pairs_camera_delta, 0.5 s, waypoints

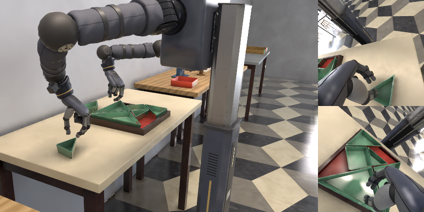R -229 -46 1431, -31 86 40, 84 45 -30, 20, tips 15 29 124, 24 64 125, 7 64 125, -10 41 66, -21 39 59. L -310 95 1037, -27 93 25, -95 -22 -21, 19, tips 15 -30 124, 24 -64 125, 6 -64 125, -10 -41 66, -21 -39 60. Base. Camera 491, 4 -95 -29

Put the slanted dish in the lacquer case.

R: position x=-104 y=+0 z=+42 rotation rx=+1.9 ry=+2.5 rz=+4.4 grip=+1 thumb thumb_x=+0 thumb_y=+0 thumb_z=+0 index index_x=+0 index_y=+0 index_z=+0 middle middle_x=+0 middle_y=+0 middle_z=+0 ring ring_x=+0 ring_y=+0 ring_z=+0 little little_x=+0 little_y=+0 little_z=+0 | L: position x=+0 y=+0 z=+0 grip=+1 thumb thumb_x=+0 thumb_y=+0 thumb_z=+0 index index_x=+0 index_y=+0 index_z=+0 middle middle_x=+0 middle_y=+0 middle_z=+0 little little_x=+0 little_y=+0 little_z=+0 | base forward=+0 left=+0 turn_left=+0.0
